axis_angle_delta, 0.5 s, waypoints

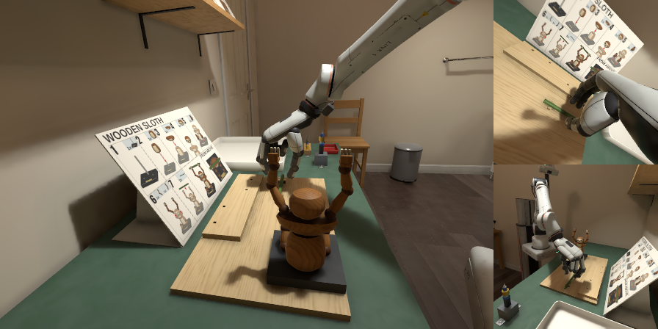R 632 -144 71, 0 -1 -100, 92 38 0, 35, tips 21 38 177, 33 95 178, 9 94 178, -14 57 94, -31 55 85. Camera 315 462 360, 55 -75 -35, -82 -57 -6

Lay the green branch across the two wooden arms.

position: 0.0 0.3 -3.1; gripper: 1.5; thumb: 0.0 1.1 0.0; index: 0.0 -0.9 0.0; middle: 0.0 -1.0 0.0; ring: 0.0 0.0 0.0; little: 0.0 0.0 0.0
